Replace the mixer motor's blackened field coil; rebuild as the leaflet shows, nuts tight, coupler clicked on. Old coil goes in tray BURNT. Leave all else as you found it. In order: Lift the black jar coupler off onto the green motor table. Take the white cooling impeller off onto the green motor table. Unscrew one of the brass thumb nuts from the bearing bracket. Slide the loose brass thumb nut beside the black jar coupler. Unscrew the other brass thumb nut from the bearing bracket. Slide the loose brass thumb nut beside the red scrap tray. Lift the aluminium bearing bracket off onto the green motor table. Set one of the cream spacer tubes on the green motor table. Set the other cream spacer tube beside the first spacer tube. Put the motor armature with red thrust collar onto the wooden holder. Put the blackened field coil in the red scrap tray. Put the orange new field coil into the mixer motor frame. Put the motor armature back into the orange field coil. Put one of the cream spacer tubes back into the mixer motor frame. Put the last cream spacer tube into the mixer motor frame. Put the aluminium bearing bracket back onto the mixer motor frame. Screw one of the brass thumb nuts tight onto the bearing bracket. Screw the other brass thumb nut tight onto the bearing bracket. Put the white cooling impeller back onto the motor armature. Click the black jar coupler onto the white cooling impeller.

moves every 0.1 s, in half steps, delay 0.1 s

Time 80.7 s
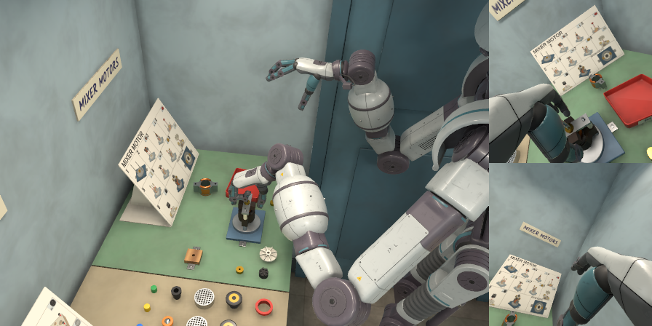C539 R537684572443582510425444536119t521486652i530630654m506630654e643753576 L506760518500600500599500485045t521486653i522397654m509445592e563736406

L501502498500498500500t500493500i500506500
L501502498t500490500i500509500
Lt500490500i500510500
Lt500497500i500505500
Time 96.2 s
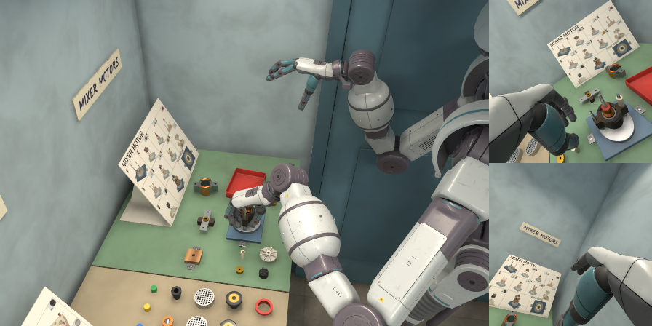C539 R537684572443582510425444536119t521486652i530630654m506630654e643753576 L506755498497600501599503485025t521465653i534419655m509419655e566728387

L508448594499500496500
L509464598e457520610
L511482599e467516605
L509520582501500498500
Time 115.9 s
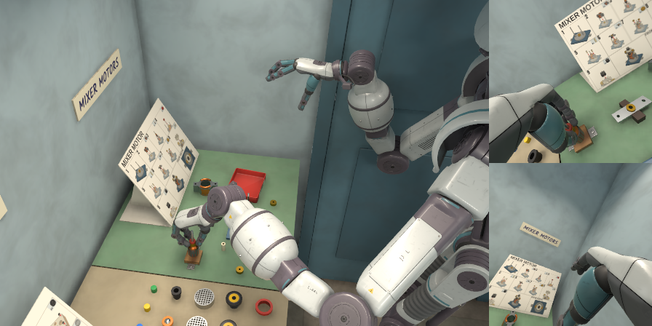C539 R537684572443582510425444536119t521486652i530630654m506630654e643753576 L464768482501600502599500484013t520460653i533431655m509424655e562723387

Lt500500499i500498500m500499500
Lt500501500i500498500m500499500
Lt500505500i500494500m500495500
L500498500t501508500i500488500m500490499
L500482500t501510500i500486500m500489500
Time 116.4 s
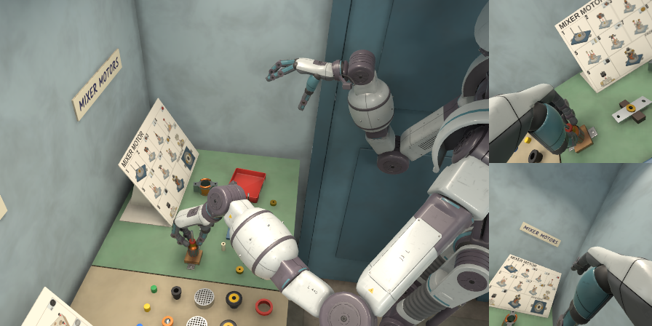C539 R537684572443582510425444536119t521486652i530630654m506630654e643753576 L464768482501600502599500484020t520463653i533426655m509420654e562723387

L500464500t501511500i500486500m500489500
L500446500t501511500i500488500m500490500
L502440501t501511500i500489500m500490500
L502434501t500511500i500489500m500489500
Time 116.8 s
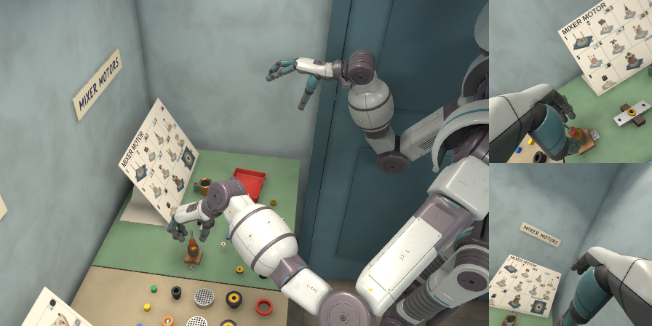C539 R537684572443582510425444536119t521486652i530630654m506630654e643753576 L464760482501600502599500484049t521476653i533408655m509406654e560721386

L505436506t500511500i500490500m500490500
L530452525500502500500t500507500i500493500m500494500
L558470550500506500500m500498500e493500508
L578486567498510499500m500501500
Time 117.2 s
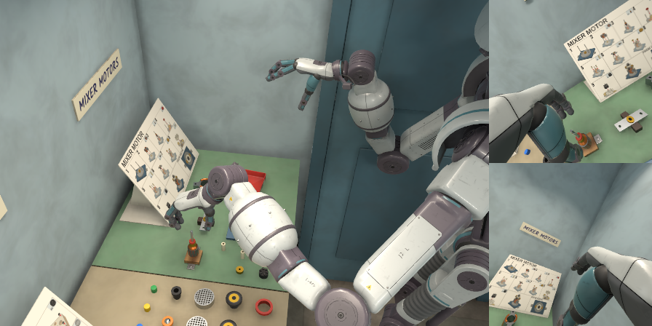C539 R537684571443582510425444536119t521486652i530630654m506630654e643753576 L468749485500600502599500483071t521487653i533397655m509395654e558719387

L585492573498510499500
L588498576498512499500
L588500576498512499500
L586502575498510499500
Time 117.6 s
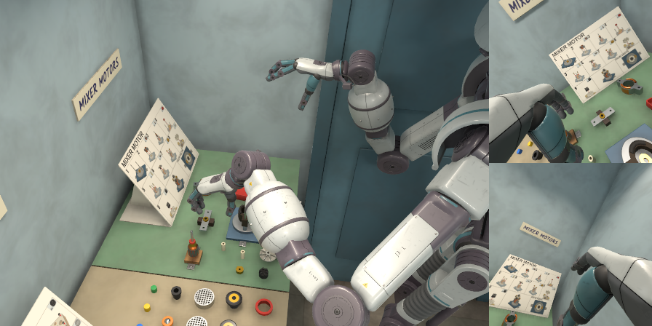C539 R537684572443582510425444536119t521486652i530630654m506630654e643753576 L485747500500600501597500476072t521488653i533397655m509396654e558723392

L586506575498510499500
L581514572498510499500
L573520563501510498500e506526537
L546538541501506498500e511520520
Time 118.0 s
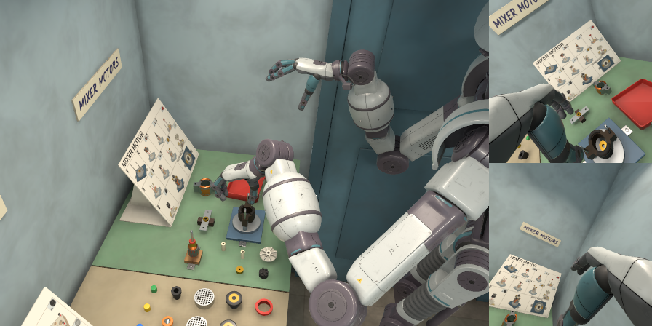C539 R537684572443582510425444536119t521486652i530630654m506630654e643753576 L502749515500600500595500469072t521488653i533397655m509396654e559730401

L516552515
L500564500
L499564498
L499558498
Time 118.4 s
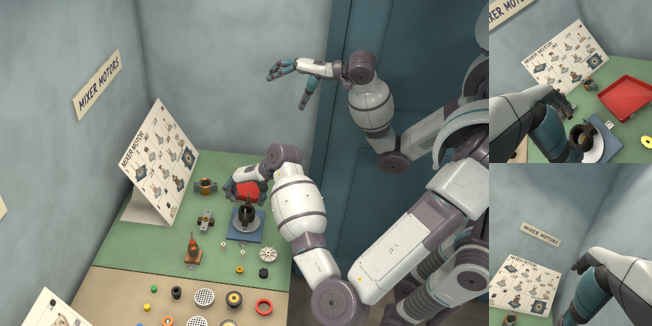C539 R537684572443582510425444536119t521486652i530630654m506630654e643753576 L506760518500600500595500468072t521488653i533397655m509396654e563733401

L500552500
L500540500
L500530500
L501518498
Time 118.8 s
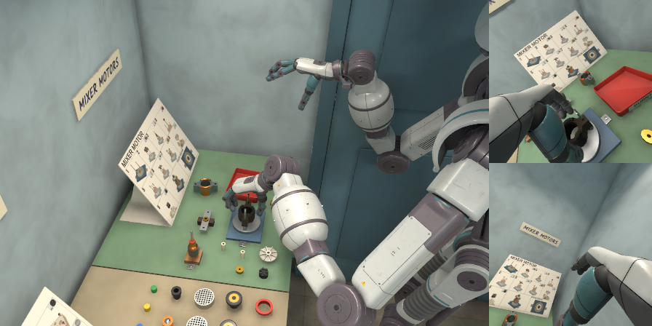C539 R537684572443582510425444536119t521486652i530630654m506630654e643753576 L506769518501600500595500468072t521488653i533396655m509396654e566736400

hold
hold
hold
L502502501t500495500i500503500m500503500
L502502499t500492500i500507500m500507500
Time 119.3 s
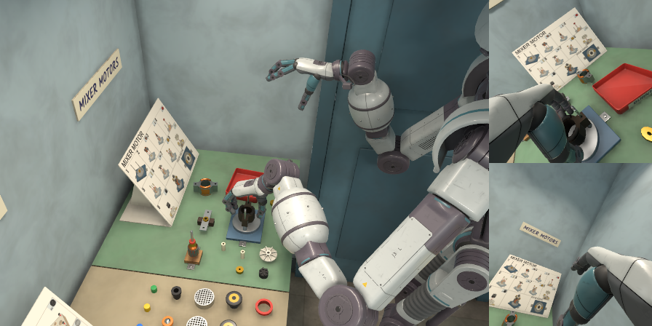C539 R537684572443582510425444536119t521486652i530630654m506630654e643753576 L506771518500600500595500468072t521488653i533397655m509396654e567736400

Lt500489500i500510500m500510500
L501500498t500489500i500511500m500511500
Lt500490500i500511500m500511500
Lt500502500i501500500m501500500
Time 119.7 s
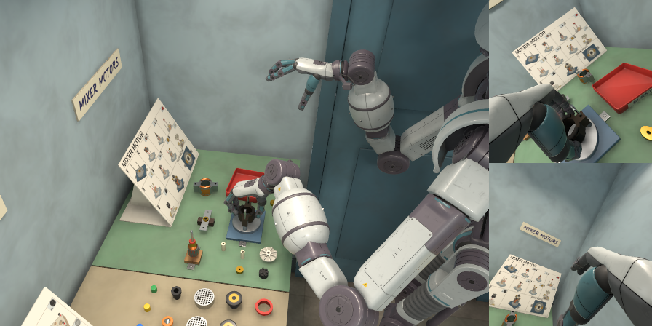C539 R537684572443582510425444536119t521486652i530630654m506630654e643753576 L507771518500600500595500468050t522478653i534407655m509406655e567736400

Lt501491499i500503499m500504499
Lt502479496i499509498m500509497
Lt502470493i498514497m499513496
Lt502472493m499513496
Lt502470493i498517497m499516496
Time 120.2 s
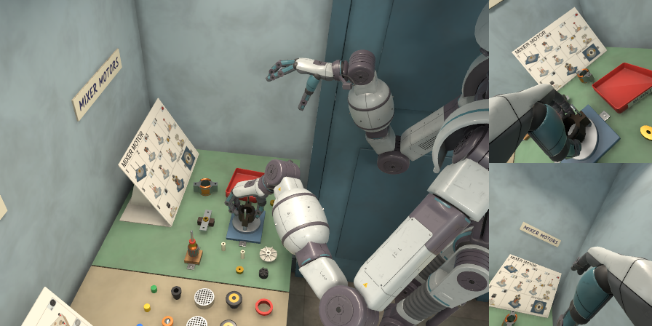C539 R537684572443582510425444536119t521486652i530630654m506630654e643753576 L507771518500600500595500468047t522475653i534408654m508408654e567736400

hold
L500496500
L500484500
L500466500
L500448500e480484503
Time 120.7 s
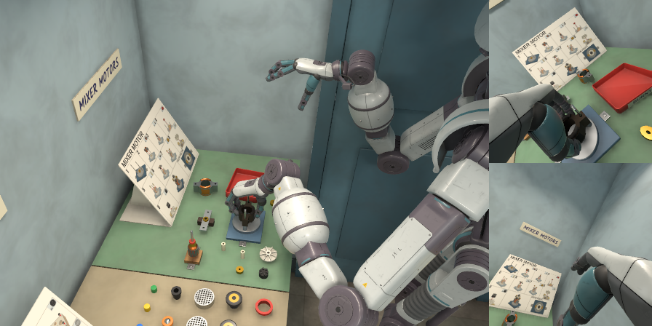C539 R537684572443582510425444536119t521486652i530630654m506630654e643753576 L507769518500600500595500468047t521476653i534409655m508409655e566736400

L500442500e476482503
L500440500e477484506
L500438500e481486509
L500438500e481484509
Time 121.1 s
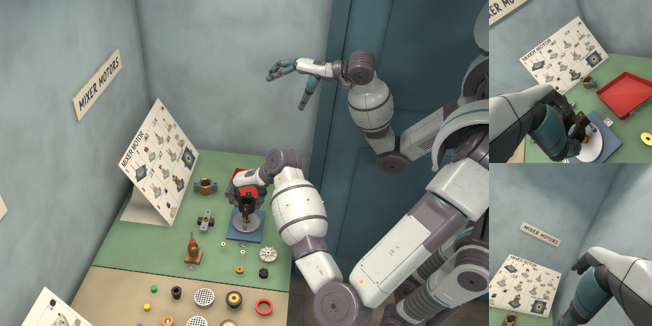C539 R537684572443581510426443535119t521486652i530630654m506630654e643753576 L506757518500600500595500468047t521476653i534409655m508409655e562733401

L503444505e480486513
L500452527e475496536
L501464554e473506563
L499482581e475514586
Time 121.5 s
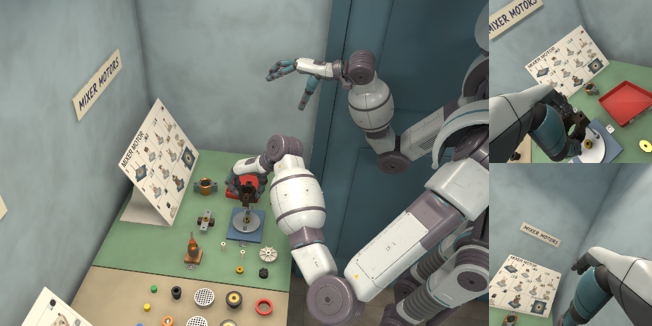C539 R537684571443582510425444535119t521486652i530630654m506630654e643753576 L507747522500600500595500468047t521476653i534409655m508409655e557731407

L501500596e480516596
L502514601e488518599
L502522599e493516594
L502530594e498516587
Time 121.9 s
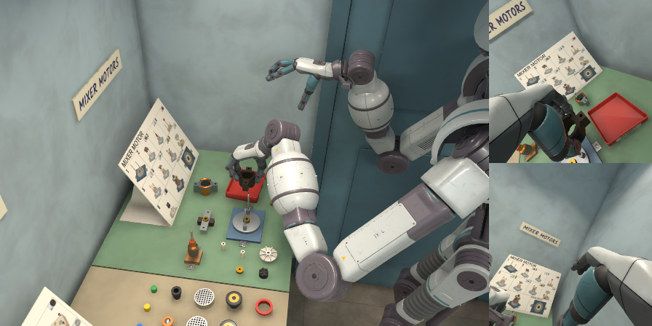C539 R537684572443582510425444536119t521486652i530630654m506630654e643753576 L507750542501600500595499468047t521476653i534409655m508409655e554735427

L502534592e501514582
L501544588e507516575
L501552584e511514570
L501562569e515516554
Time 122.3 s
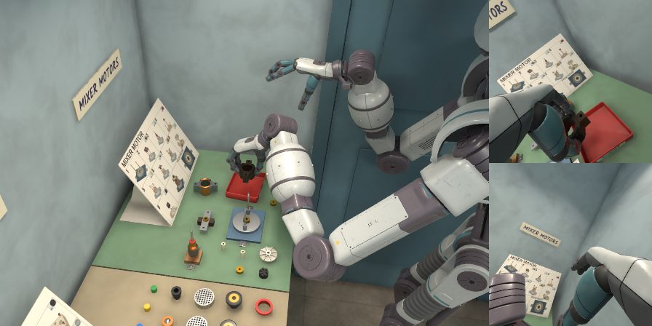C539 R537684572443582510425444536119t521486652i530630654m506630654e643753576 L507758560501600499595499468047t521476653i534409655m508409655e555738443

L501566552e518516539
L501558532502500501500
L500542513
L499522502
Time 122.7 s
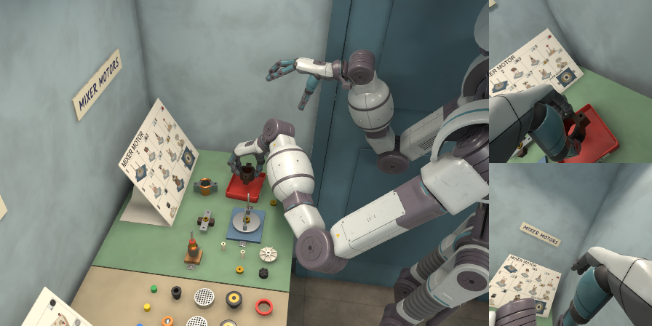C539 R537684572443582510425444536119t521486652i530630654m506630654e643753576 L507770568501600500595499468047t521476653i534409655m508409655e558740449

hold
hold
hold
hold
L501510498
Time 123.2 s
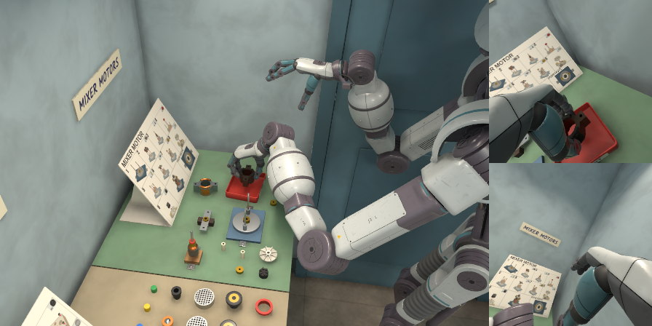C539 R537684572443582510425444536119t521486652i530630654m506630654e643753576 L507771568500600500595500467047t521476653i534409655m508409655e559741449

L501522496499500502500
L501532496
L501528498
L498522499
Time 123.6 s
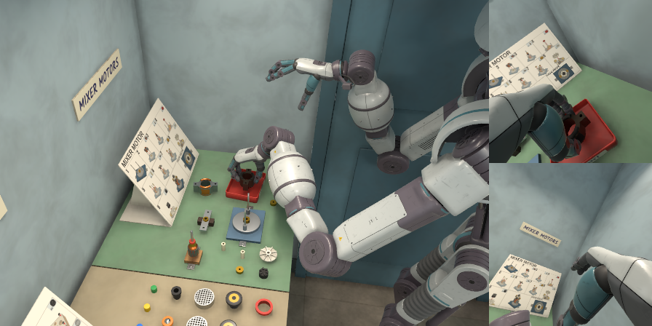C539 R537684572443582510425444536119t521486652i530630654m506630654e643753576 L507777568500600500595500468047t521476653i534409655m508409655e561743448

L500516500
L501508498
hold
hold
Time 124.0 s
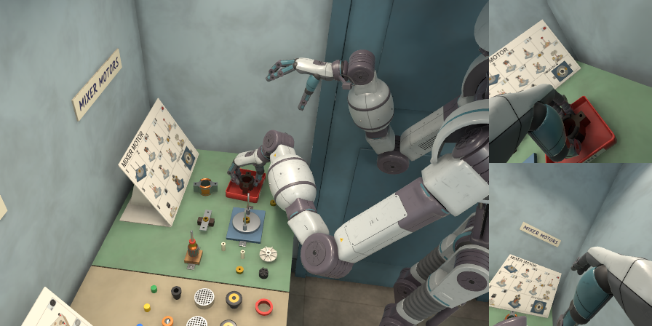C539 R537684572443582510425444536119t521486652i530630654m506630654e643753576 L507780568500600500595500467047t521476653i534409655m508409655e561743447

hold
L500500500t502477495i498512497m501511496
L500502500t500492499i499504499m500504499
Lt500501500i500499500m499500500
Lm499500500
Lt500501500m500499500
L502500501i500499500
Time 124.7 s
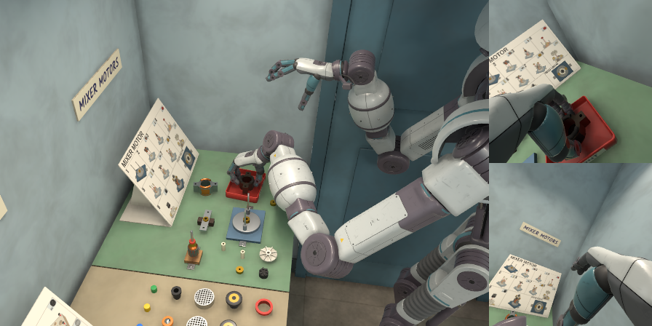C539 R537684572443582510425444536119t521486652i530630654m506630654e643753576 L507780568500600500595500467051t521478653i534408655m508407655e562743448

L500486500t500502500i500497500m500497500
R500498500 L500472500t500506500i500493500m501493500
L500456500t500508500i500490500m501490500e483486501
L500454500500504500500t500509500i500490500m501490500
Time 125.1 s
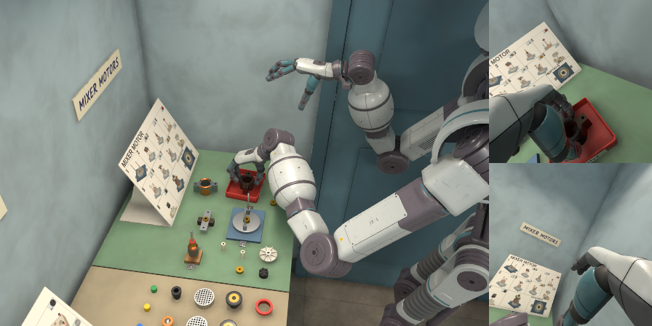C539 R537684572443582510425444536119t521486652i530630654m506630654e643753576 L507775568500600500595500468063t521483653i534401655m508400655e560742448

L488460499499514502500t500507500
L476472497500526500500
L468484495500534500500
L464490494500536500500
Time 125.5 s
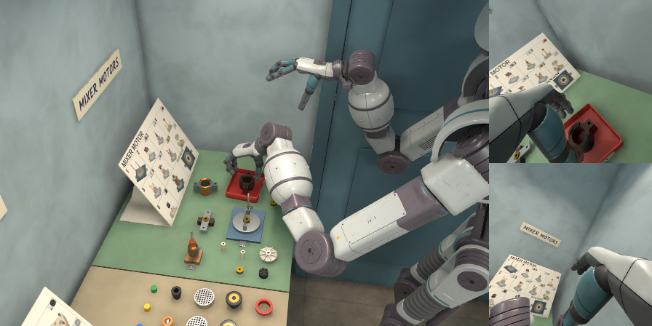C539 R537684572443582510425444536119t521486652i530630654m506630654e643753576 L503769567499600500588501453075t521490653i534394655m509394655e555738444

L462492495500536500500
L462494495501536498500
L462496495501536498500
L462496493502536499500
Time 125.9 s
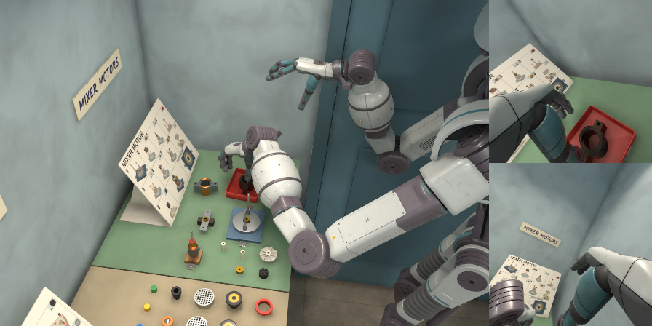C539 R537684572443582510426444536119t521486652i530630654m506630654e643753576 L496768566499600499574500432076t521490653i534394655m509394655e550732440

L464498494502536499500
L462498493502536499500
L462498495502536501500e473464492
L462500495500536500500
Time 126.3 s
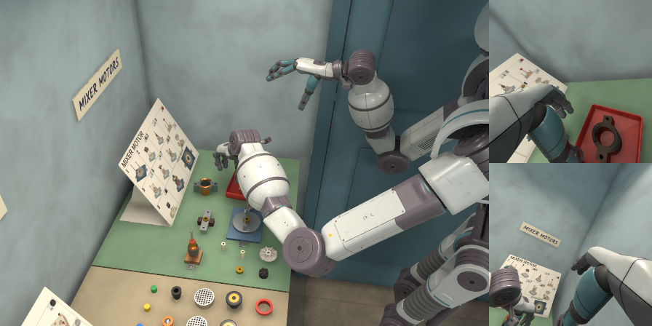C539 R537684571443582510425444536119t521486652i530630654m506630654e643753576 L489768565500600500554500416076t521490653i534394655m509394655e545726437

L462498495500536500500
L464502496501536498500
L464502494501536498500
L462498495502536499500
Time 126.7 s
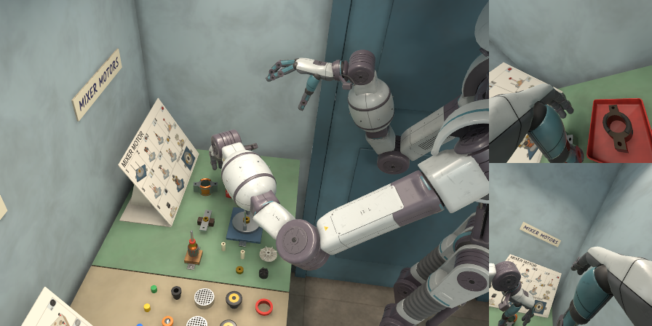C539 R537684572443582510425444536119t521486652i530630654m506630654e643753576 L481768564500600500531500405076t521490653i534394655m509394655e541720439

L464500494500536500500
L464502496500534500500
L464504496500536500500
L464506496500536500500
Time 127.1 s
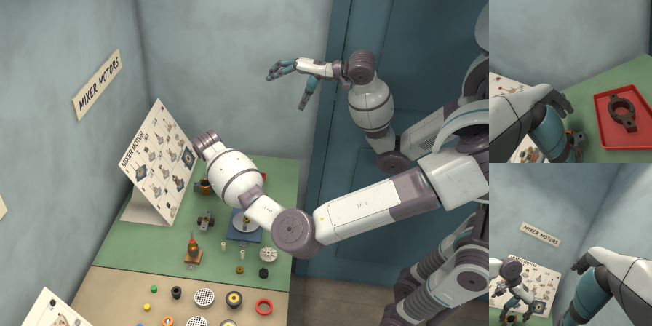C539 R537684572443582510426444536119t521486652i530630654m506630654e643753576 L473768563500600500506500400076t521490653i534394655m509394655e537715446

L468508497500534500500
L474512497500530500500
L484508497500518500500
hold
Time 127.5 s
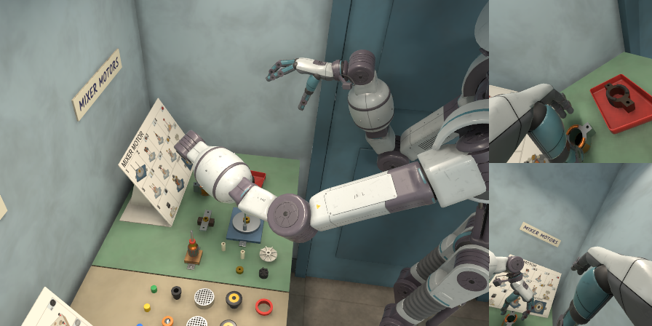C539 R537684572443582510425444536119t521486652i530630654m506630654e643753576 L468770562501600500485501401076t521490653i534394655m509394655e536711454

hold
hold
L500500500
hold
hold
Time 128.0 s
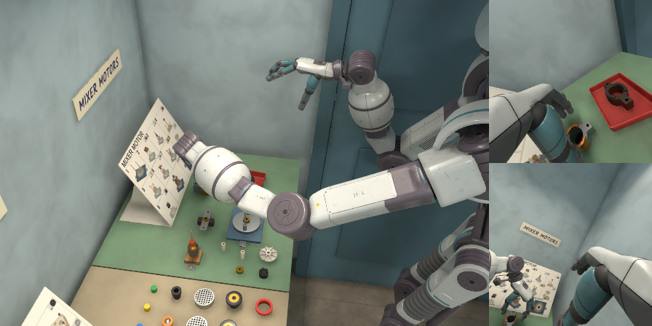C539 R537684572443582510425444536119t521486652i530630654m506630654e643753576 L468770562500600500486500401076t521490653i534394655m509394655e536711455

hold
L498512499t500498500i500501500m500502500
L494526498t501496500
L496538499t501491500i500503500m500504499
L498538499500502500500t500499500i500499500m500501500
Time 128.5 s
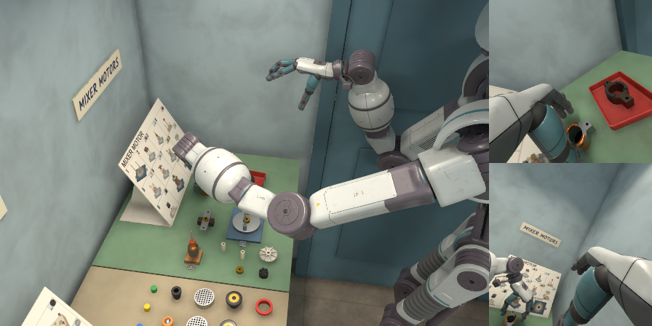C539 R537684571443582510425444536119t521486652i530630654m506630654e643753576 L467773562500600500485500401072t521488653i534395655m509396655e536712456

L500536500t500502500i500501500
L500532500
L500520500
hold
